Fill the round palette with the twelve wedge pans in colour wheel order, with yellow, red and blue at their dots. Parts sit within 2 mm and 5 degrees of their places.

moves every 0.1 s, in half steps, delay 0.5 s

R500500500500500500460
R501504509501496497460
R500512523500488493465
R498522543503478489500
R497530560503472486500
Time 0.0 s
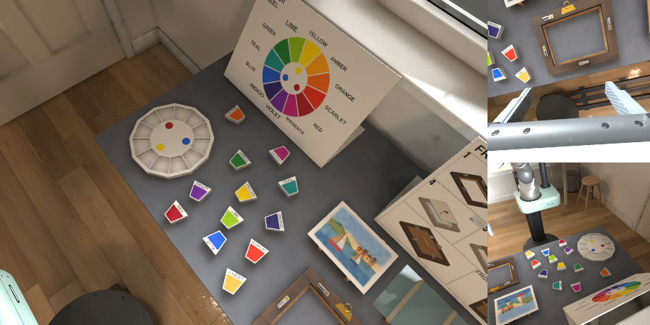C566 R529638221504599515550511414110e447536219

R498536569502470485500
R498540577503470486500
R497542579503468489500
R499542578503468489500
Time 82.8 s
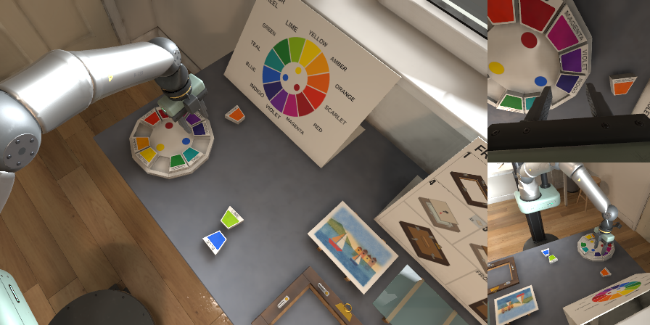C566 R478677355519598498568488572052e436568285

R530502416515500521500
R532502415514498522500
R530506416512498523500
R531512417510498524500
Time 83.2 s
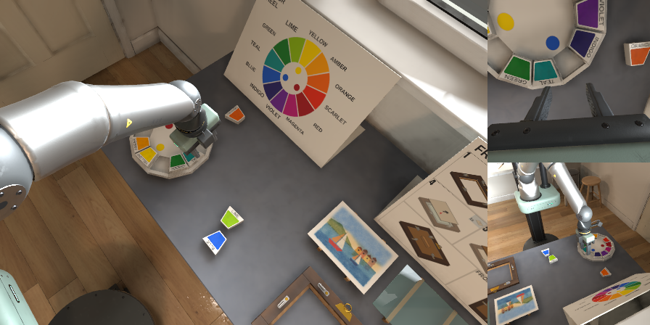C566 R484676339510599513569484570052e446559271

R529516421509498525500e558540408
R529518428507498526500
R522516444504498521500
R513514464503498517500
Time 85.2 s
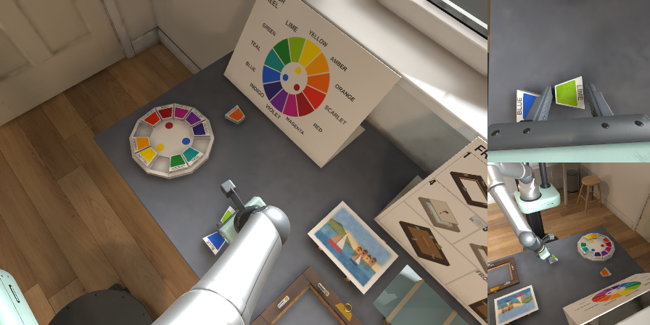C566 R499687297469590531571500570052e478572226

R500500500500500500460
R500500500500500500490
R498500501500500500490
R498500501500500500490e495492515
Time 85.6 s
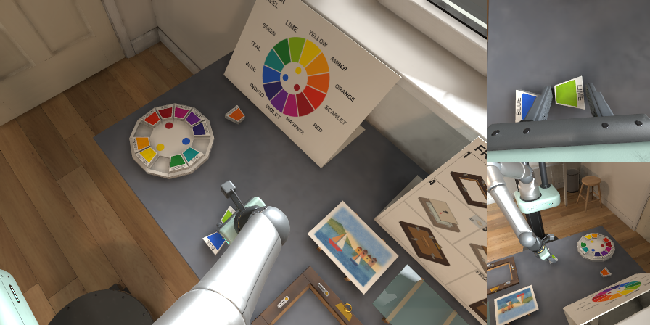C566 R499687297469590531571500570043e478572226

Re488484533
Re482482544
Re481484545
R502498499e480484540
R502484499500504500500e481478523
R500466500500510500500
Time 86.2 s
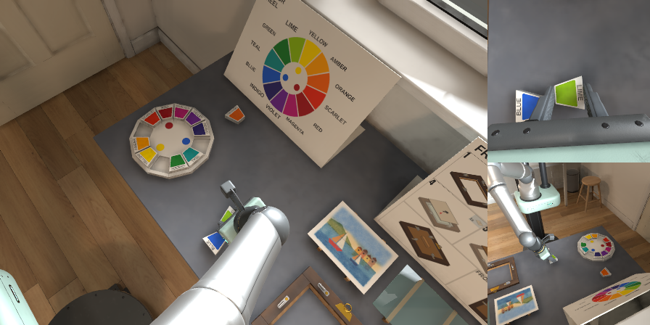C566 R499687297469590531571500570043e476570230

R497458502500518500500
R493460507500526500500
R486470511502534499500
R481480514502536499500
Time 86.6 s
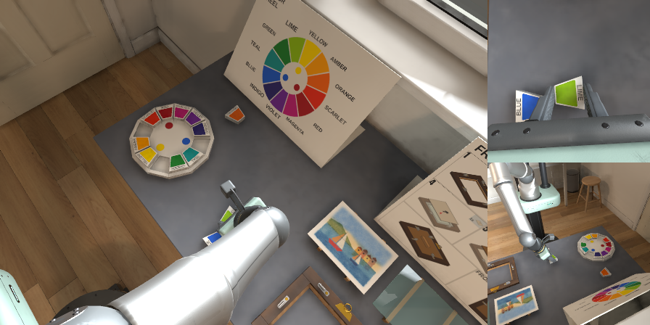C566 R499686297469590531572500570043e472566237

R480488517501538497500
R477492519501538497500
R475496520500536500500
R477498519500536500500
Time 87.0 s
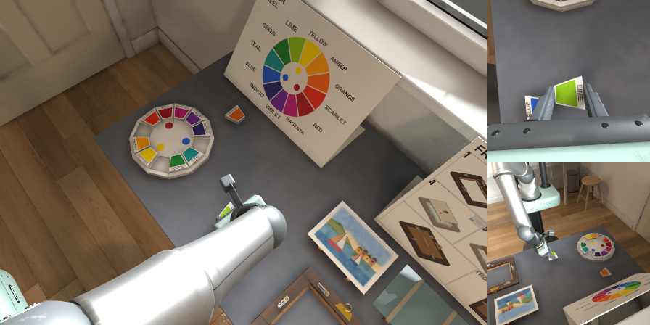C566 R498679298474590535580500560043e468559236

R477500519501538497500
R475500517501538497500
R477498519499536498500
R475498520499536498500
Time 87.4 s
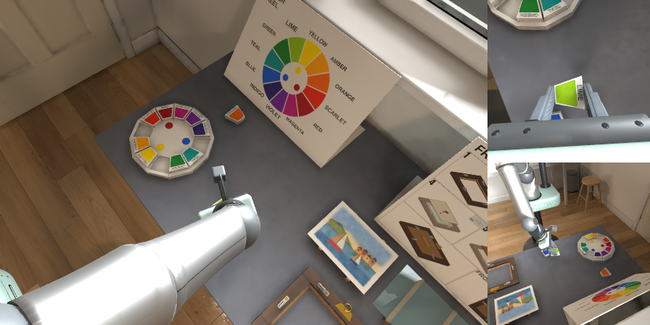C566 R493676302488590542595498531043e461551237

R475500520501538497500
R475500520501538497500
R477500519500536500500
R477500519499536498500
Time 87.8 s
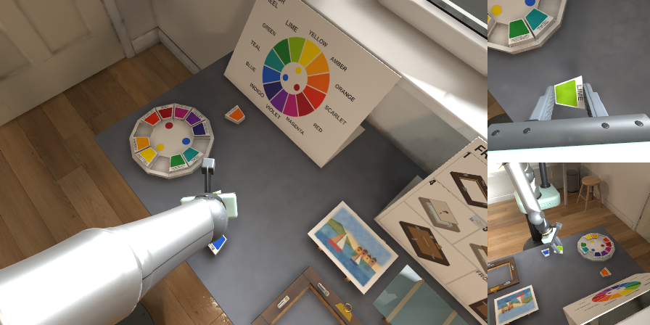C566 R488675306502590544600497502043e456547240

R477500519499538498500
R475498520499538498500e453492550
R474500518499536498500e446492554
R475500520499536498500e448496553
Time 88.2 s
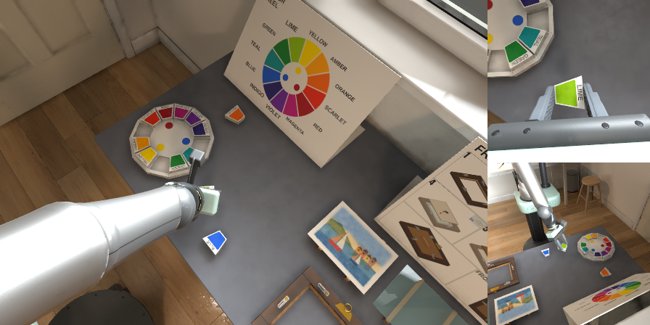C566 R482675311515590541596496473043e451545245

R477498519499538498500e450498549
R477500519499538498500e455502544
R475500520499538498500e466506537
R477500519497538499500
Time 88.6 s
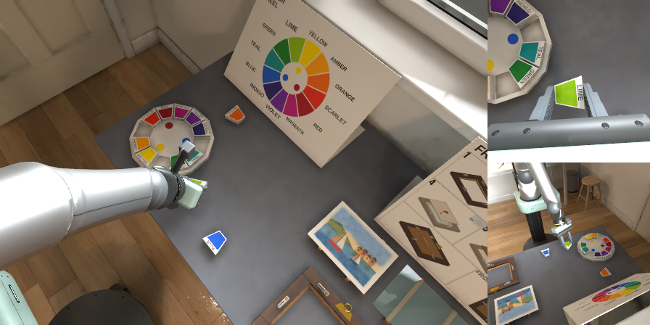C566 R477675315527590535584495447043e441544255

R477498519497536499500
R475500520497536499500
R475502520499538498500
R475500520500538500500
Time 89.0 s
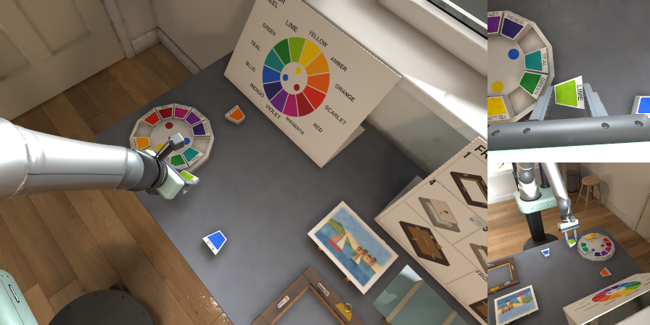C566 R471675319537590525565494425043e432544265

R477500519498538501500
R477502519497536499500
R475506520499536498500
R477508519499538498500
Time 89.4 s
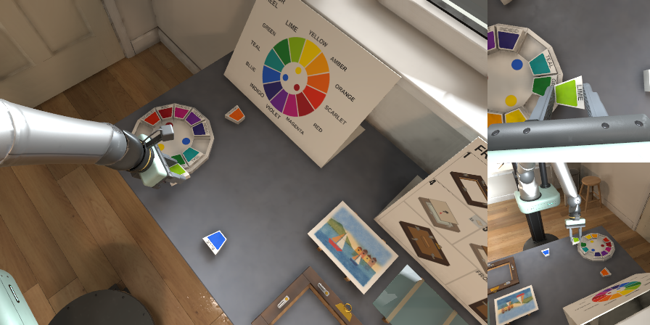C566 R466675324543590512541492409043e429547271

R478512518498538501500
R478514518498536501500
R485514514498530501500
R489512509500524500500
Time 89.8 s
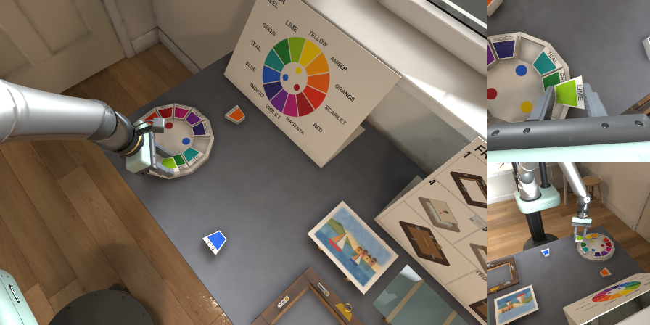C566 R460676328544590498513491401043e427551277

R493506504500514500500
hold
hold
R503508501
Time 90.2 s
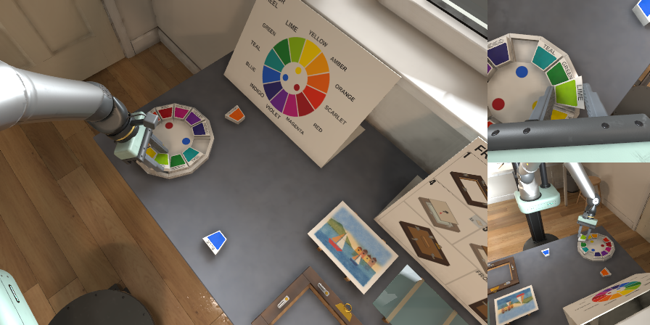C566 R455678332542589484485490402043e427558283

R503518501
R501518502
R500512500
R501508502
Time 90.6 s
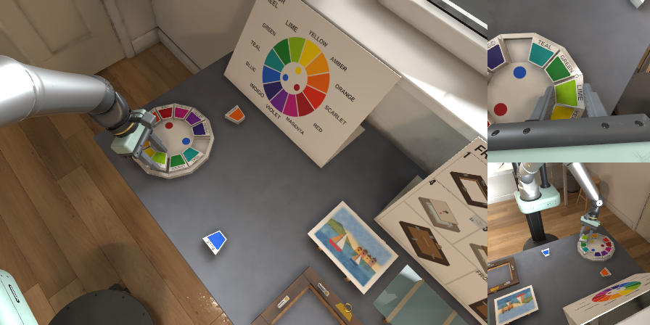C566 R454680333540590481476490403043e427559284

R502506503
R500506504505502497500
R500506500511502495500
R502506499514500496500
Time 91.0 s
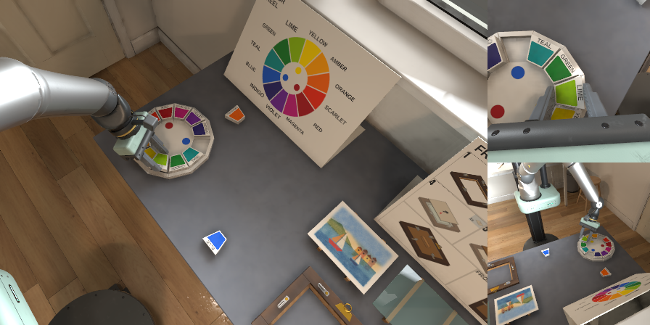C566 R454683333540590481477490403043e427561286

R502504499512500497500
R500504500506500499500
hold
hold
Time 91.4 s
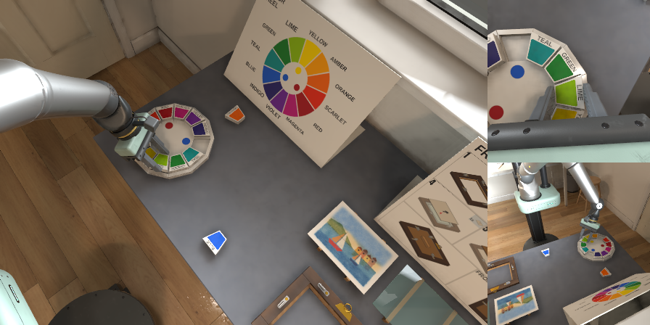C566 R455684333541589483476492403043e426561286

R500502500500500500516
hold
hold
hold
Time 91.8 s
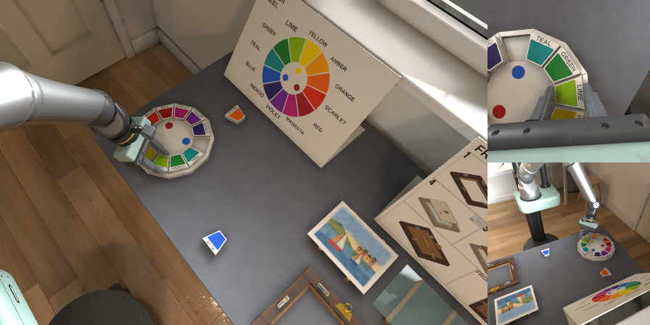C566 R455685333543590489476500403043e425560286

R500492500503500501500
R500478500506502501500
R505468492508508502500
R513468480514512503500
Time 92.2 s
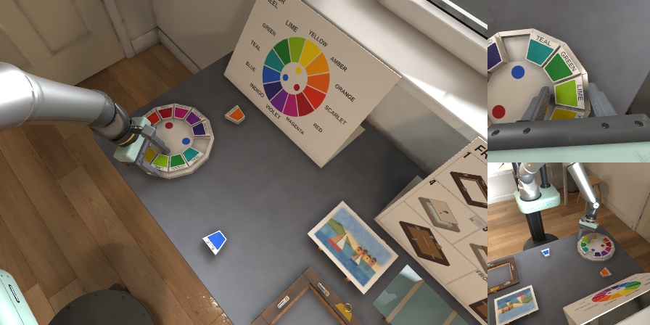C566 R455685333543590489476500403059e425560286

R529472463518516506500
R543480443516522507500
R552488428511524507500
R557492420509526506500
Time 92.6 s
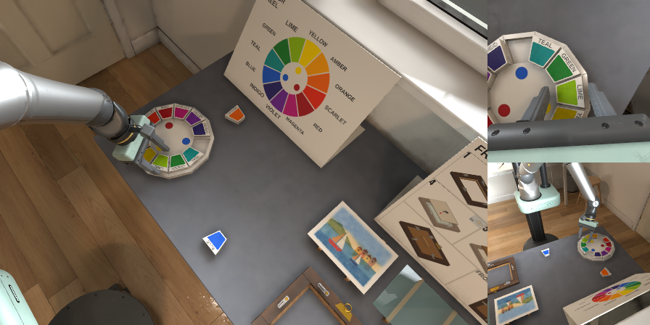C566 R455682333542590491474503403059e425558284

R561498416503528505500
R561504416498528504500
R562506417492526502500
R562510415489526502500
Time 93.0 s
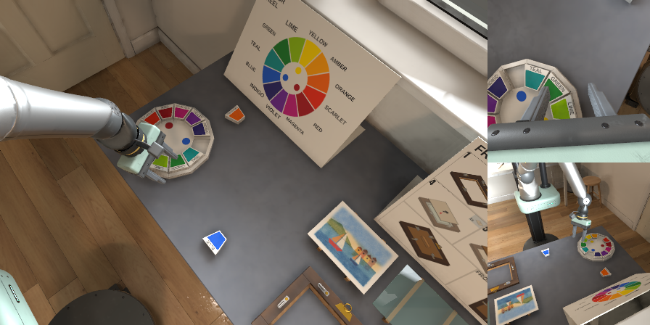C566 R464676321537593496458513410059e428548273

R559514417487526501500
R554516424483524499500
R546516437482520497500
R534516453485516498500
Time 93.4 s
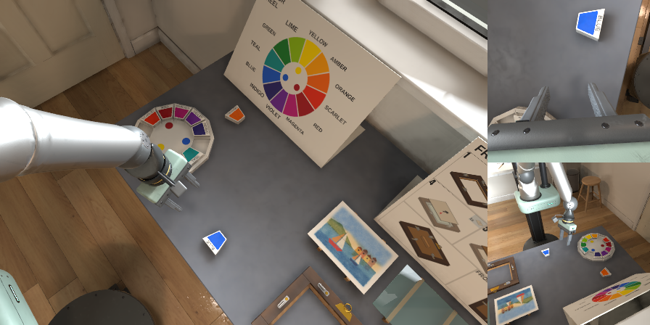C566 R477677302532594488440511421059e435546265

R521510473490510499500
R508504490
hold
R500500500
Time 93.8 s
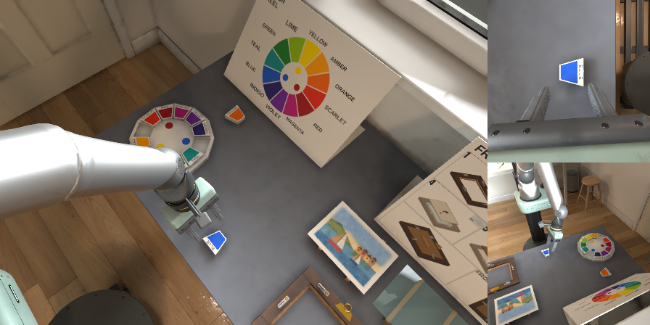C566 R489680286529591472427503432059e443550264

hold
R500506500
R500518500499500498500
R500524500
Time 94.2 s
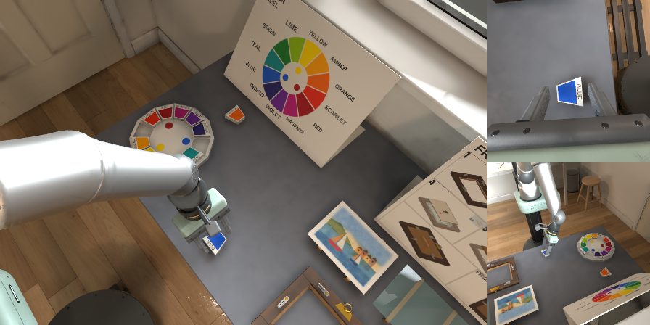C566 R492682282528590467424500435059e445552265

R500522500
R500514500
R500508500
hold
R500502500
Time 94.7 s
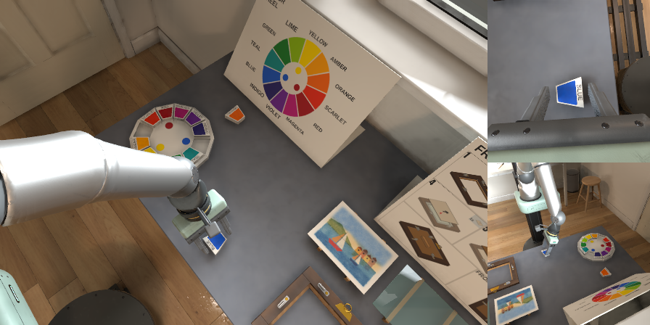C566 R492684282529590466424500435059e445553266

R500502500500500500460
R500500500500500500460
R500500500500500500460
R500500500500500500490
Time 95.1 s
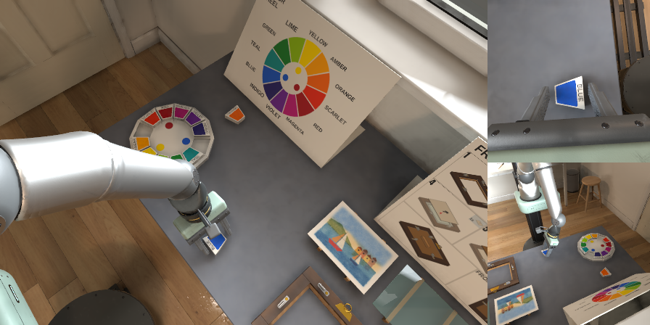C566 R492687282529590466424500435059e446556268

R500496500500498500490
R500482500500494500490
R498466501500490500500
R497458507500480500500
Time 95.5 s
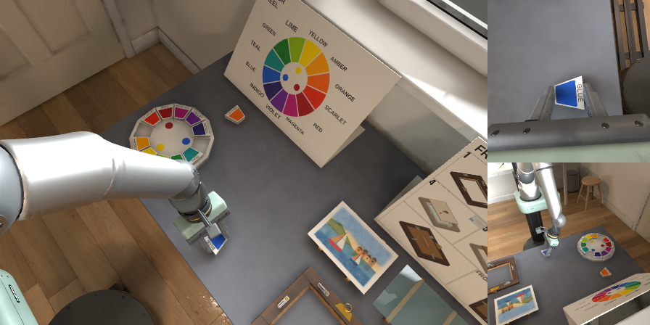C566 R492687282529590466424500435043e446556268

R497460514498470501500
R497470525498466501500
R495480534498464501500
R492488540498462501500
R491492546498462501500
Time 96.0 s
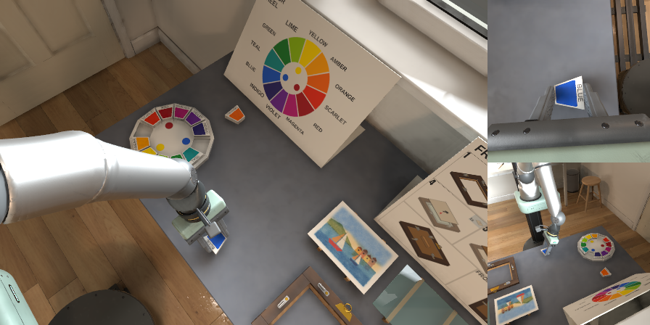C566 R492682282531590468428500431043e443551265

R491498546498462501500
R491500546498462501500
R491500546500462500500
R492500545500462500500
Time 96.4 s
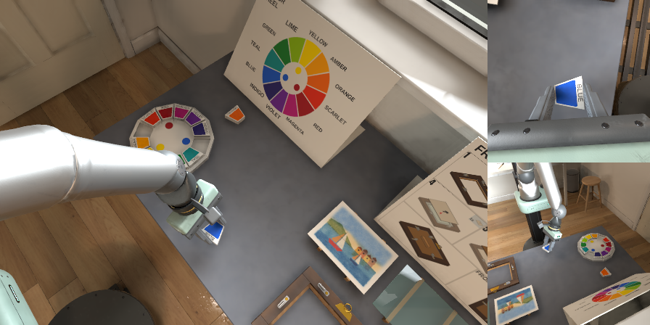C566 R491676288538590476449499414043e440547263

R492500545498462501500
R491500546498462501500
R490498544499462498500
R491498546499462498500
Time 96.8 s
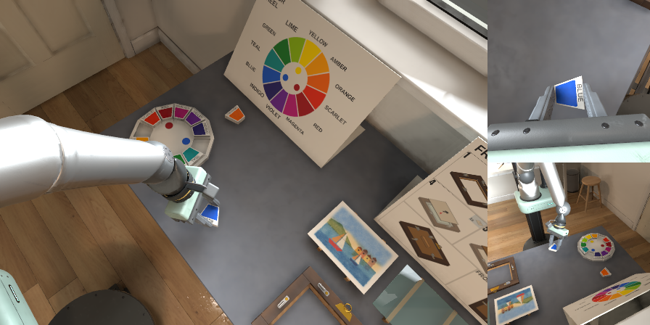C566 R489675298542590487477497403043e438547264

R492500545498462501500
R492500545498462501500
R492498545499462498500
R491498546499462498500
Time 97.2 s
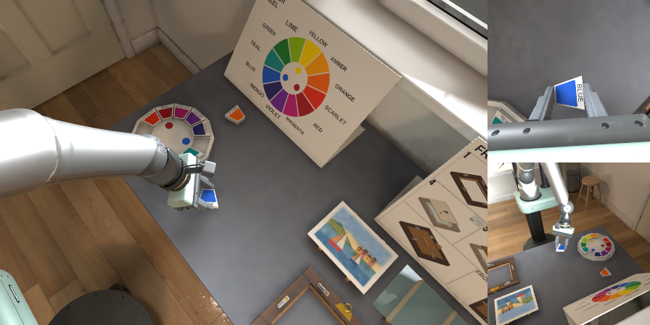C566 R487676309544590499506496400043e437547265

R491500543500462500500
R491500543500462500500
R491500546499462498500
R492500545499462498500
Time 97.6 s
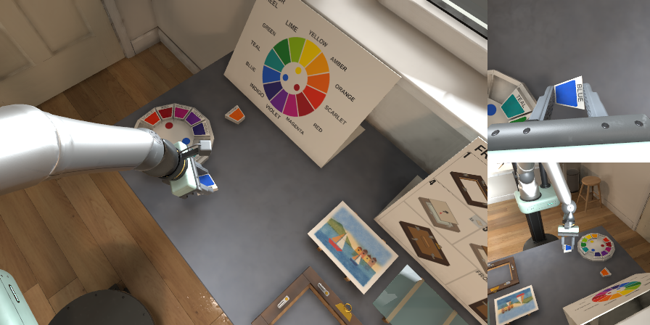C566 R485675317543590509532494405043e438548266

R492500545499462498500
R492502545499462498500
R491506546500462500500
R492506545500462500500
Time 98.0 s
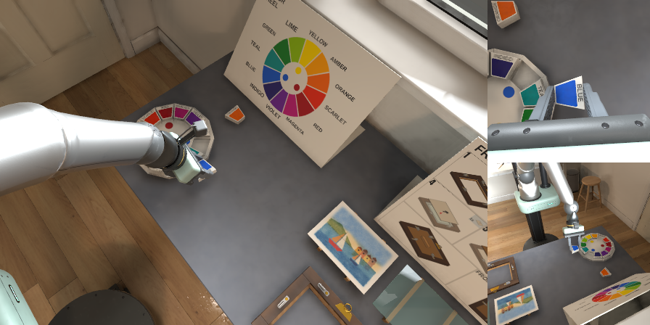C566 R483675329539590522561493421043e440550266

R492510540499462498500
R493514537499462498500
R494514529502468499500
R498510520502476499500
